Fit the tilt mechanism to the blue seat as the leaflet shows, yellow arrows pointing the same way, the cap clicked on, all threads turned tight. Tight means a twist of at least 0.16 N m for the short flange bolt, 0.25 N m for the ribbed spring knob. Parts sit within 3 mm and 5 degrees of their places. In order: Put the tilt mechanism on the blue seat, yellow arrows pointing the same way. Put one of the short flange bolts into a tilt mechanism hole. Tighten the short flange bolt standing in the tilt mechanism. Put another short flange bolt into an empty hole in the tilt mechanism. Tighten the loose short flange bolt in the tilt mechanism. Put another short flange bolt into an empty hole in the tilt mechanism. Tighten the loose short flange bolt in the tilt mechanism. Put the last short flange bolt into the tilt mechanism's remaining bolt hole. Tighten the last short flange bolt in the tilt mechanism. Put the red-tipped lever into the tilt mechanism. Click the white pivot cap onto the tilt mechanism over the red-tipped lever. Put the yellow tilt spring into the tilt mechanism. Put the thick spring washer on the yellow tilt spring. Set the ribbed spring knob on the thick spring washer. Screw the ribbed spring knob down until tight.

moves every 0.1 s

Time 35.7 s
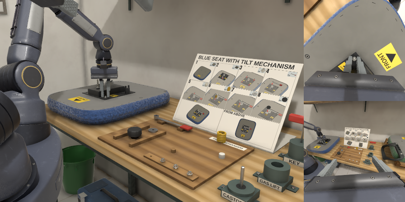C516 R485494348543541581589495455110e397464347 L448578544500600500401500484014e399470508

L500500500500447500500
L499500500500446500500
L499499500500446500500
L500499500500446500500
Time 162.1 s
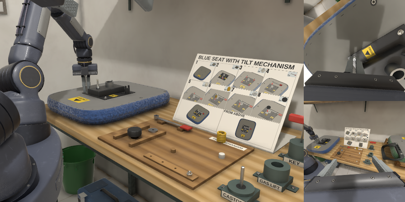C516 R485494348543541581589495455110e397464347 L422579569500600500599499516007e403472510

L499500499500556501500
L499500499500555500500
L499500499500556500500
L499500499500556501500
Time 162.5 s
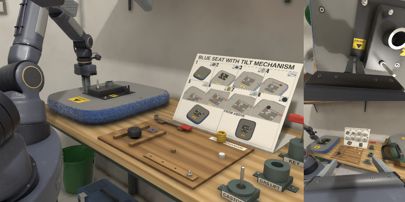C516 R485494348543541581589495455110e397464347 L422579569501600501571500429007e400472511

L499500499500555501500
L499500499500555501500
L499500499500556500500e491502503
L499500499500556500500
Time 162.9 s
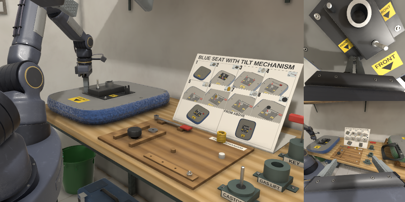C516 R485494348543541581589495455110e397464347 L422579569500600500495500400007e397473511

L499500499500551501500
L499500499500532501500
L500500499500513500500
hold
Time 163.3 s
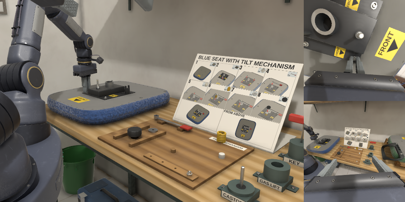C516 R485494348543541581589495455110e397464347 L421579569500600500450500414008e396473512

hold
hold
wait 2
L500500499500522500500
L500500499500544500500
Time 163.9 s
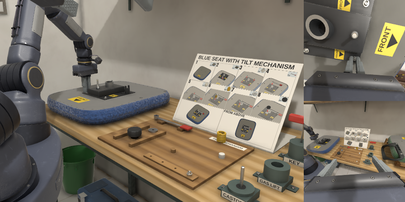C516 R485494348543541581589495455110e397464347 L422579569500600500432500427009e395473512

L500500499500552500500
L500500499500550500500
L499500499500531500500
L499500499500511500500
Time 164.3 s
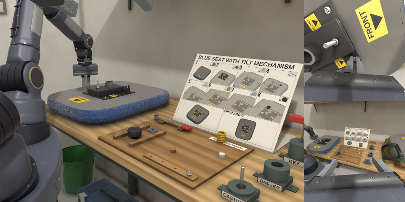C516 R485494348543541581589495455110e397464347 L422579569500600500403500475007e394473513

hold
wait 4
L499499499500500500511
hold
hold
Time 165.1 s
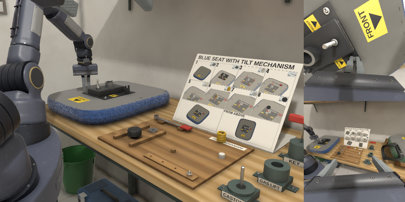C516 R485494348543541581589495455110e397464347 L422579569500600500403500476007e394473512

hold
L500499500
hold
hold
L500500500
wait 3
